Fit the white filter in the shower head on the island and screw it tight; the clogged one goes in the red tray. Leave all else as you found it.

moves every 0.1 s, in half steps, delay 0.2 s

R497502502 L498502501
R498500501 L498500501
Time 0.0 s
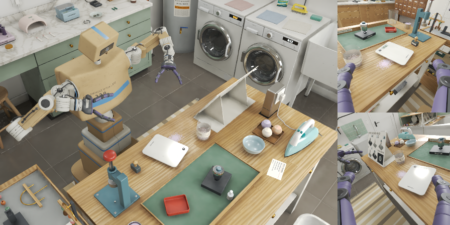C543 R432774557594527521512534407126t500426646i500574647e322787529 L505791635500531405401488496126t500575646i500426647e493782756

R497494499e508494497 L498494501e502490499
R496486501e508486497 L498484501e502476499
R496476501e508476497 L498476504e500468500
R497470502e508468497 L498468504e500462500
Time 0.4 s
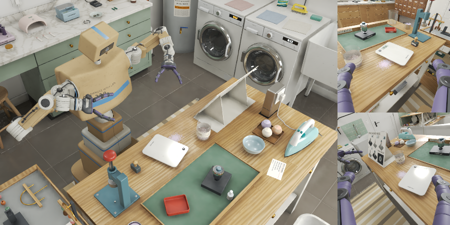C543 R432772557594527521512534407126t500426646i500574647e322786529 L505790635500531405401488496126t500575646i500426647e493780756

R498462501e508462497 L497462502e502456499
R498456501e514460496 L498456501e503456498
R498450501e521460491 L498450501e507460496
R497456502e516460494 L498456501e505460497
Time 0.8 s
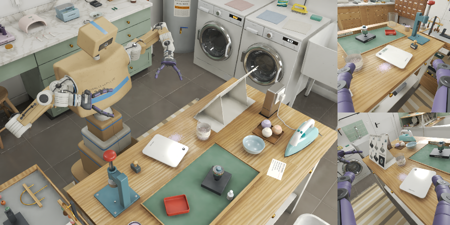C543 R432766557594527521512534407126t500426646i500574647e323781529 L505783635500531405401488496126t500575646i500426647e493774757

R497460502e509460496 L498458501e503458498
R496464501e506462498 L498464501e504462499
R497464499e508462497 L497464502e503462498
R498460501e508458497 L498460501e503456498
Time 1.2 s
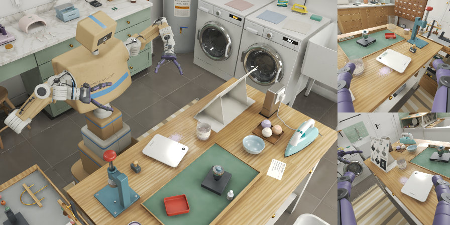C543 R432755557594527521512534407126t500426646i500574647e325771528 L505772635500531405401488496126t500575646i500426647e493763756

R498458501e508456497 L499458503e502456499
R497466502e504462499 L499466503e502462499
R496470501e506466498 L497470502e502466499
R496470501e506468498 L497470502e503468498
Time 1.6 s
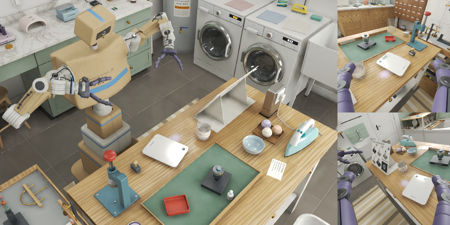C543 R432747557594527521512534407126t500426646i500574647e325765528 L505764635500531405401488496126t500575646i500426647e493756756

R498462501e508460497 L498462501e505462497
R498460501e508456497 L498460501e503458498
R498464501e506460498 L498464501e503458498
R496464501e506460498 L498462501e503458501
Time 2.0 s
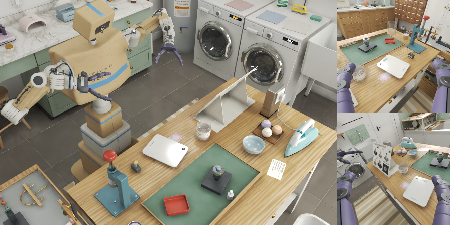C543 R432740557594527521512534407126t500426646i500574647e325758528 L505757635500531405401488496126t500575646i500426647e493749756

R496460501e506458498 L497460502e503458498
R497456502e506454498 L498456504e502456499
R498458501e506454498 L497458502e502456499
R498462501e508458497 L498462501e503460498
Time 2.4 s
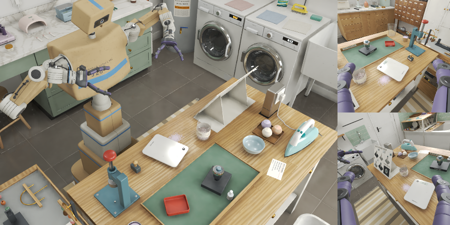C543 R432731557594527521512534407126t500426646i500574647e325749528 L505749635500531405401488496126t500575646i500426647e493740756

R497466499e506464498 L498466501e505466497
R497466502e506464498 L499468503e502464499
R497466502e506462498 L497466502e502464499
R497468502e506464498 L497468502e502464499
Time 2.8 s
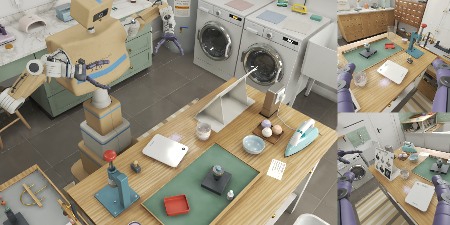C543 R432723557594527521512534407126t500426646i500574647e326741528 L505740635500531405401488496126t500575646i500426647e493731756

R496470501e506466498 L497468502e503468498
R497466499e508464497 L499466503e503464498
R498460501e508456497 L498458501e503458498
R498464501e506458498 L498464501e503460498
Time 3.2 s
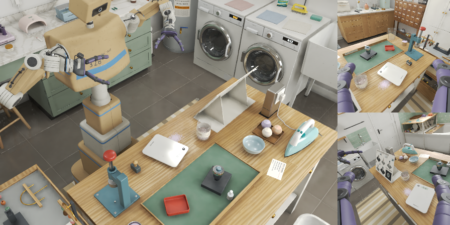C543 R432715557594527521512534407126t500426646i500574647e326732528 L505732635500531405401488496126t500575646i500426647e493721757

R496464501e506458498 L497464502e502460499
R497460502e508458497 L497460502e502458499
R497462502e508458497 L497462502e502458499
R496464501e506460498 L498466504e502460499
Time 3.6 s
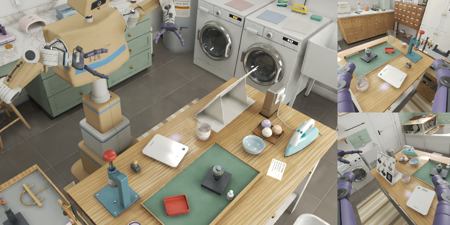C543 R432708557594527521512534407126t500426646i500574647e326726528 L505725635500531405401488496126t500575646i500426647e493715756

R496464501e502458499 L498464504e500454500
R497468502e498458501 L497468502e498450501
R498476501e500466500 L497476502e500460500
R497486502e504480499 L498484501e503480498
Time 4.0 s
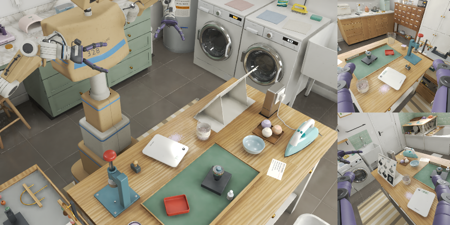C543 R432700557594527521512534407126t500426646i500574647e326718528 L505717635500531405401488496126t500575646i500426647e492706757

R497494502 L499492503e502492499
Le502500499
hold
hold
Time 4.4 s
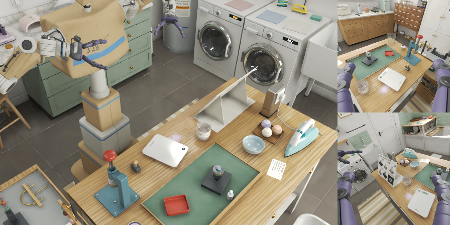C543 R432697557594527521512534407126t500426646i500574647e325713528 L505714635500531405401488496126t500575646i500426647e492700757

hold
B500500499
B500501495
B501502489
B501504481
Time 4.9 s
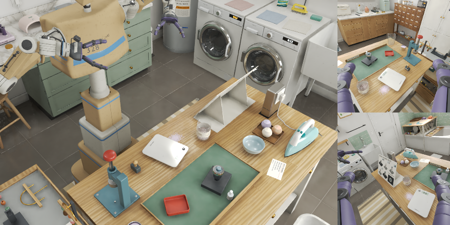C543 R432697557594527521511534406126t500426646i500574647e325713528 L505714635500531405401488496126t500575646i500426647e492700757

B501505473
B502506465
B503507457
B503509450
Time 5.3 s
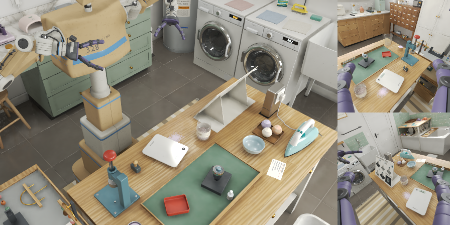C543 R427697556595527515506534406126t500426646i500574647e321713533 L506714629494531405401488502126t500575646i500426647e498700753

L498502501 B503510444
B503511438
B504511434
B505512428
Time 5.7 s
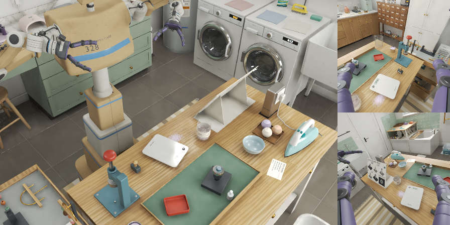C543 R416697554596527501492534406126t500426646i500574647e308713546 L504714615480531407402488517126t500575646i500426647e515700739

R497502500 B505513423
B505514420
B505515417
B505515414
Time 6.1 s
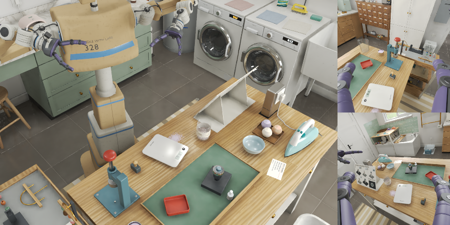C543 R401697554595527481472534410126t500426646i500574647e293713568 L499714596461531413408488537126t500575646i500426647e535700716

B505515413
B506516410
B506515411
B506515411
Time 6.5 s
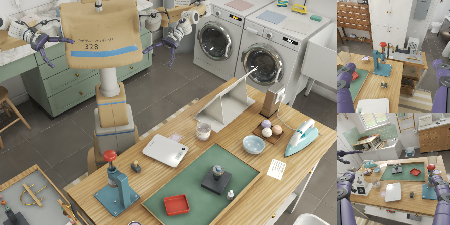C543 R380696560586527456449534421126t500426646i500574647e281713607 L487714573439531427422488561126t500575646i500426647e555700674

B505515413
B505515416
B505514418
B505514419
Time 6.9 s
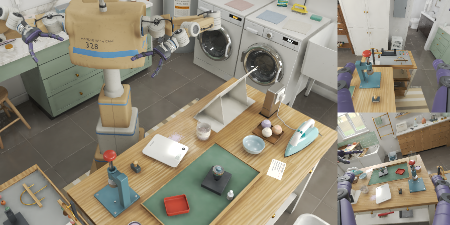C543 R366697568574527438433534434126t500426646i500574647e279713632 L473714557424531442437488577126t500575646i500426647e561700646

B505513425
B504513429
B504512433
B503510440
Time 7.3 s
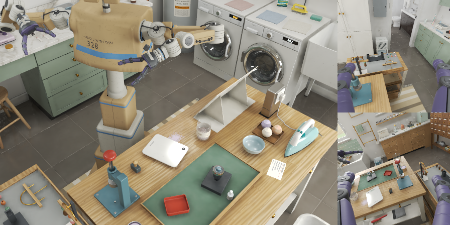C543 R352697581556527421418534453126t500426646i500574647e285713668 L453714544412531463458488590126t500575646i500426647e560700603

B503509445
B503508452
B503508459
B502506467
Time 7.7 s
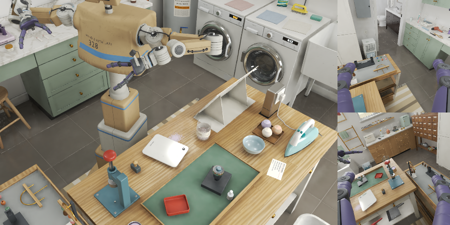C543 R346696590544527414412534465126t500426646i500574647e290713684 L440714539408531476471488595126t500575646i500426647e555700585

B501504474
B501503481
B500502490
B499503493
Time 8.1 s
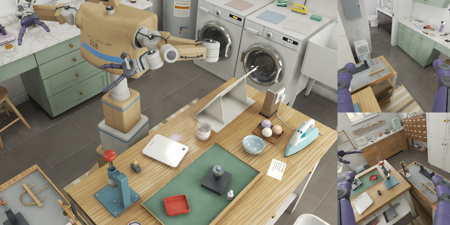C543 R343697596536527410409534474126t500426646i500574647e297713697 L431714536406531485481488597126t500575646i500426647e549700569

B496511483
B492523465
B488533450
B486538443
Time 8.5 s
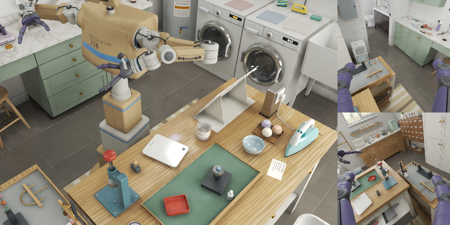C543 R342697600533526409409534477126t500426646i500574647e301713700 L429713536406531488484488598126t500575646i500426647e549700565

B487534448
B490526459
B495514478
hold
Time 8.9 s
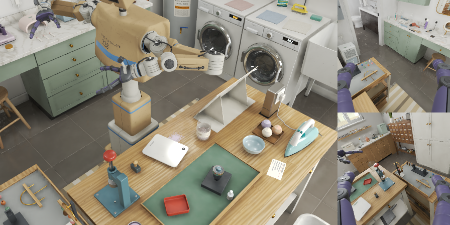C543 R354696608518527405406533491126t500426646i500574647e324713714 L430714533405530503499488599126t500575646i500426647e550699545

hold
hold
hold
hold
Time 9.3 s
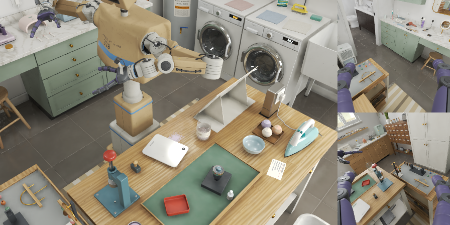C543 R352697610516527405406534494126t500426646i500574647e331713718 L426714533405531505502488599126t500575646i500426647e549700538

hold
hold
hold
hold
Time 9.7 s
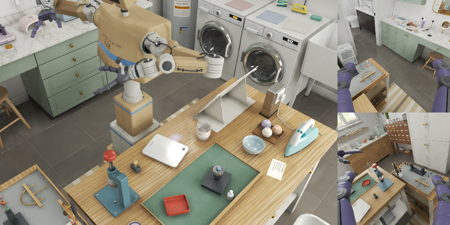C543 R354696610516527405406533493126t500426646i500574647e330713718 L428714532405531505501488599126t500575646i500426647e550700539

hold
E505502
E524508
E554519
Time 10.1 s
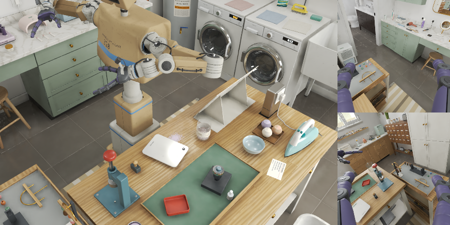C543 R353697610516527405406534493126t500426646i500574647e330713718 L427714533405531505501488599126t500575646i500426647e550700539

E590531
E620542
E640549
E646551
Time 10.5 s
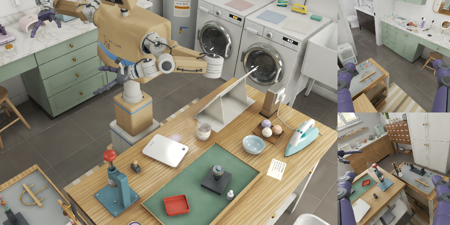C543 R353697610516527405406534493126t500426646i500574647e330713718 L427714533405531505501488599126t500575646i500426647e550700539

E638548
E615540
E582528
hold
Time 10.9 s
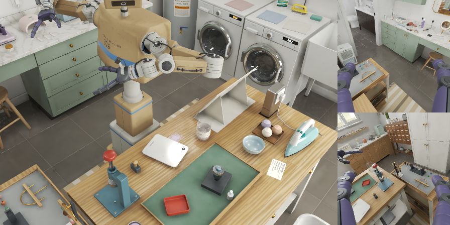C543 R353697610516527405406534493126t500426646i500574647e330713718 L428714533405531505501488599126t500575646i500426647e550700539

hold
hold
hold
hold
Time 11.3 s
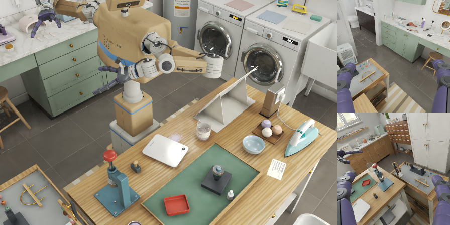C543 R353697610516527405406534493126t500426646i500574647e330713718 L428714533405531505501488599126t500575646i500426647e550700539

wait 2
L502502501
L493496491504494506500
L480488470512484514500
L469480446520470524500
L464474422530458532500
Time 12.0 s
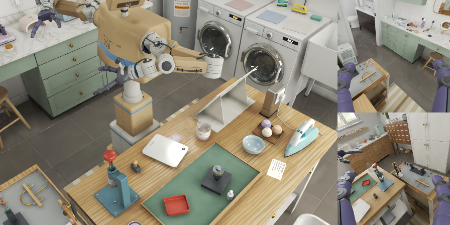C543 R353697610516527405406534493126t500426646i500574647e330713718 L427713532404529504500487599126t500575646i500426647e549700539

L468474395540446539500
L484486378549436544500
L507504370555432545500
L529528373556430543500
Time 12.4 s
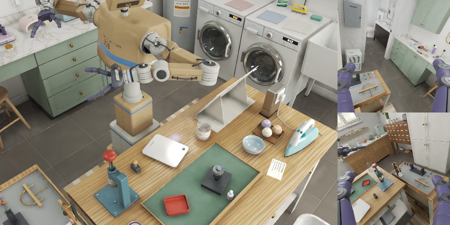C543 R353697610516527405406534493126t500426646i500574647e330713718 L419707512403508477475460588126t500575646i500426647e543708532

L544546386553434540500e474552485
L551556409545442532500e476562490
L547554435536454522500
L535536463522470514500
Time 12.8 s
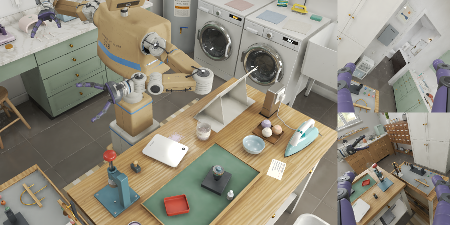C543 R353697610516527405406533493126t500426646i500574647e330713718 L424711488419500441460427555126t500575646i500426647e539714529

L517518485508484506500
hold
hold
hold
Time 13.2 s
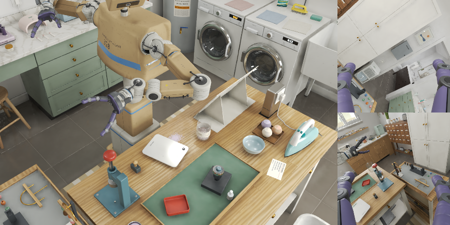C543 R354697610516527405406534493126t500426646i500574647e330713718 L431719478434504425459414532126t500575646i500426647e537720529

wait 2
L505504504
L504506506
L504506506
hold
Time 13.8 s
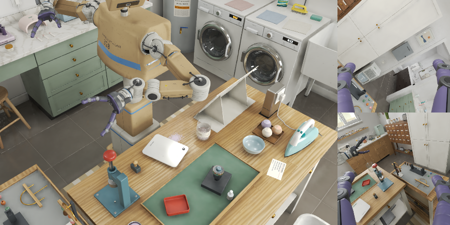C543 R353697610516527405406534493126t500426646i500574647e330713718 L431719478435504424459415531126t500575646i500426647e537721529

hold
hold
Le496512500
Le498528504
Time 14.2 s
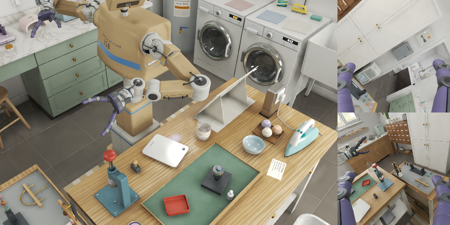C543 R353697610516527405406534493126t500426646i500574647e330713718 L431719479435504424459415531126t500575646i500426647e537721529

L501502503e495548507
Le487564510
Le479578515
L503504503e471584518
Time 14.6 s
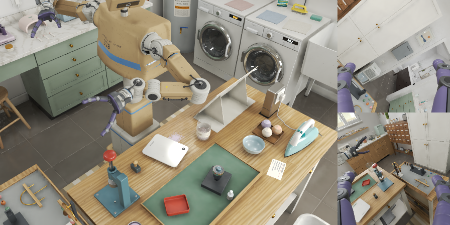C543 R353697610516527405406534493126t500426646i500574647e330713718 L431719479435504424459415531126t500575646i500426647e537726529

Le459586520
Le446584521
Le435580520
Le426574521
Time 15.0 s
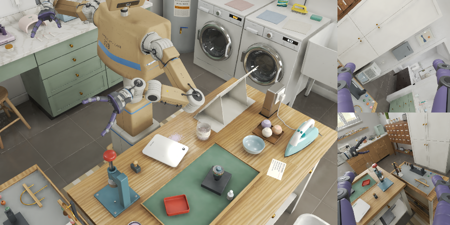C543 R353697610516527405406534493126t500426646i500574647e330713718 L431719479435504424459415531126t500575646i500426647e531744534

Le419562518
L502502501e410554518
Le403544518
Le402530515
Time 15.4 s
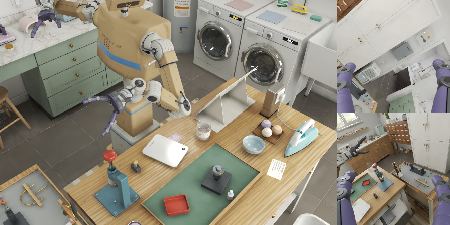C543 R353697610516527405406534493126t500426646i500574647e330713718 L431719479435503424459415531126t500575646i500426647e512763541

Le427516508
hold
hold
hold
